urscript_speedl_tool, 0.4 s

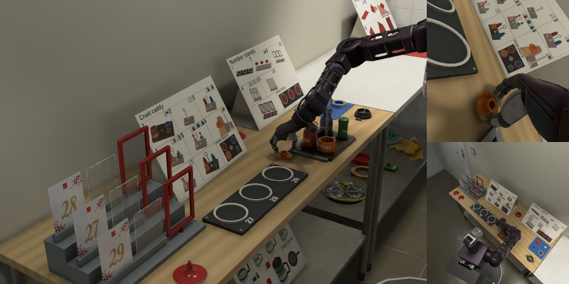R 229 892 1814, 2 99 17, -100 0 10, 39, tips 13 13 104, 20 65 105, 5 65 105, -8 34 56, -18 33 50. Base. Camera 926, -1 43 90, 100 2 0

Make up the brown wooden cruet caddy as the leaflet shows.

speedl(in_tool([0.004, -0.002, 0.017, 0.00, 0.00, 0.00]), a=5)
rq_move(130)
set_thumb([0.000, 0.000, 0.000])
set_index([0.000, 0.000, 0.000])
set_middle([0.000, 0.000, 0.000])
set_ring([0.000, 0.000, 0.000])
set_little([0.000, 0.000, 0.000])
set_base([0.000, 0.000, 0.000])
